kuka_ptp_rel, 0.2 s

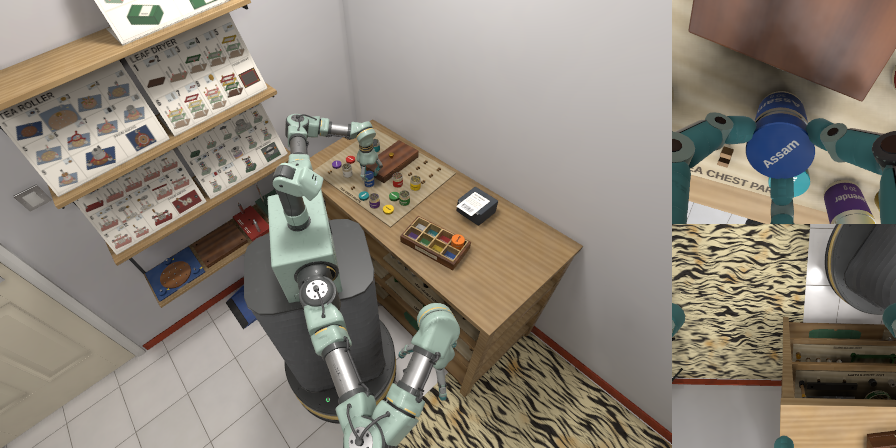R joints 91 85 -68 131 -126 136 87, 298 -398 260, 0 0 -100, 0 100 0, 142, tips 0 -82 147, 71 41 147, -71 41 147. L joints 91 93 -106 104 -120 89 -21, 319 557 76, 0 0 -100, 99 -11 0, 41, tips 0 26 146, 26 -16 146, -25 -16 146. Torso joints 351. Base. Camera 134 -742 1306, -1 65 -76, 98 -16 -14

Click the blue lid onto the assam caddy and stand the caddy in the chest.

L: PTP_REL {A1 -0.38, A2 -0.19, A3 -0.49, A4 -0.24, A5 0.29, A6 -1.10, A7 0.43}
L: GRIP(26.7)
L: SET_thumb({thumb_x 0.0, thumb_y -8.8, thumb_z -7.1})
L: SET_index({index_x -10.8, index_y 5.1, index_z -14.0})
L: SET_middle({middle_x 10.0, middle_y 5.7, middle_z -14.0})
